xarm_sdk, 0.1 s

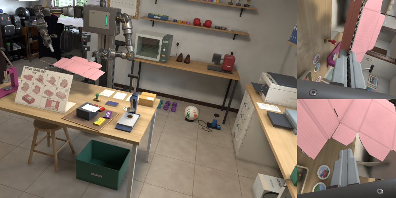R 536 -291 309, 46 66 -59, 56 30 77, 0. L 466 53 245, 90 -31 -31, 29 -10 95, 2. Base. Camera 2468 927 914, -90 -12 -42, -19 97 13
right.set_servo_cartesian([536.5, -290.7, 308.8, 127.5, -13.7, 135.1])
right.set_gripper_position(0)
left.set_servo_cartesian([466.3, 52.7, 244.8, 107.9, 0.2, 71.2])
left.set_gripper_position(19)
base.move(0.0, 0.0, 0.0)

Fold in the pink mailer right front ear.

right.set_servo_cartesian([529.9, -256.1, 270.3, 141.5, -21.0, 122.9])
right.set_gripper_position(1)
left.set_servo_cartesian([450.6, 58.4, 193.5, 106.8, 0.4, 78.2])
left.set_gripper_position(1)
base.move(-0.1, 0.0, 0.0)
